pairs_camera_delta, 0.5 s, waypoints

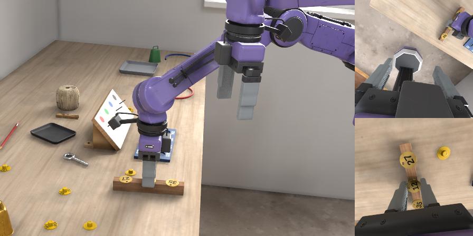R -68 142 1071, -7 91 40, 3 -40 92, 31. L 108 -30 850, -8 91 40, -26 -41 87, 94. Camera 603, 8 -91 -40

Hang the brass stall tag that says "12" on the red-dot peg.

R: position x=-1 y=-41 z=-6 rotation rx=-5.3 ry=+7.6 rz=+8.4 grip=-10 | L: position x=+0 y=+0 z=+0
